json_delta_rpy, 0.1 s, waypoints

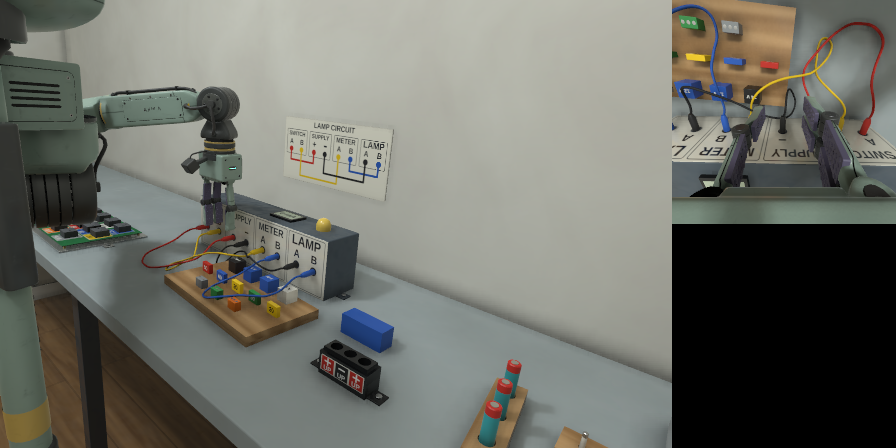R 570 -7 123, 4 -1 -100, 18 98 0, 48. Base. Camera -105 -648 392, 85 45 -27, 49 -87 9

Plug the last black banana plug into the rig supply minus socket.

{"arm": {"position": {"x": -35.6, "y": 7.2, "z": 39.0}, "rotation": {"roll": -0.1, "pitch": -0.1, "yaw": 0.0}, "grip": 0.57}, "base": {"forward": 0.1, "left": 0.4, "turn_left": 0.0}}
